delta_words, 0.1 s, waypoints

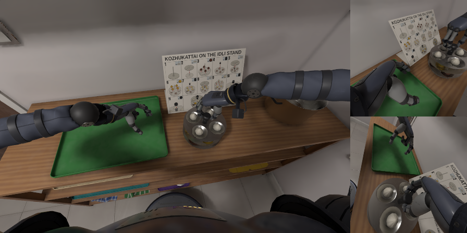R 133 478 337, 0 100 -1, -90 1 44, 27, tips 14 26 124, 24 68 125, 7 68 125, -10 41 58, -21 41 53. L -127 489 312, 49 86 -12, -25 0 -97, 76, tips 15 -1 124, 24 -92 125, 6 -92 125, -10 -40 66, -21 -39 60. Base. Head -3 55. Camera 640, 0 82 57, 100 0 0

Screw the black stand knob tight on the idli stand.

R left 1 near 1 cw 14 close 14t502514497i499494498m500493498r500500499l500501499 L right 0 tipaway 0 close 1t500500500m500500500r500499499l500500500 B500500500 E497498
